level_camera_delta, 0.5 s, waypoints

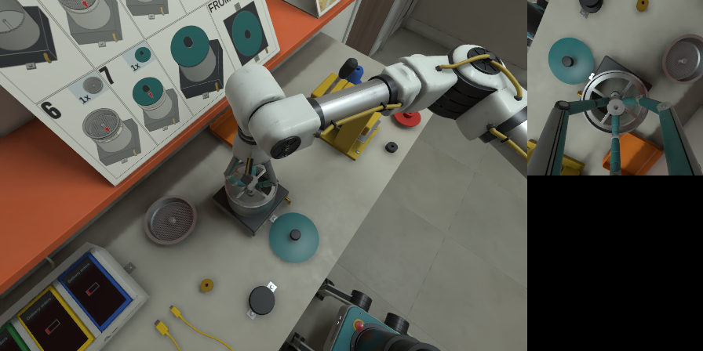R -1 582 277, -1 100 -1, -80 0 61, 27, tips 0 -19 199, 18 11 199, -17 11 199. Camera 725, 4 89 45, 100 -5 0

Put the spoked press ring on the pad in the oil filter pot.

R500543500500500500485t500512496i482491493m518492493
